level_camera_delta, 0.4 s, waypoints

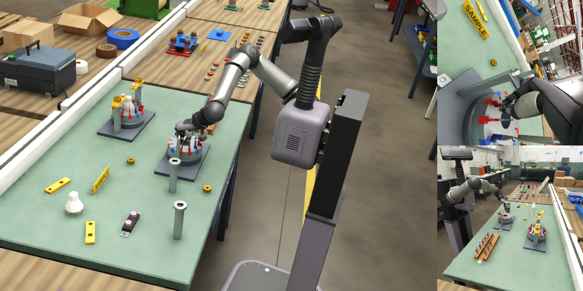R -32 894 1506, -2 97 23, -94 -10 31, 0, tips 12 31 105, 14 44 106, 6 37 61, -9 34 54. Base. Camera 1000, 6 51 86, 99 -11 0

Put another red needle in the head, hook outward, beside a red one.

R502501499t501502500i501501499m500500500r500500501
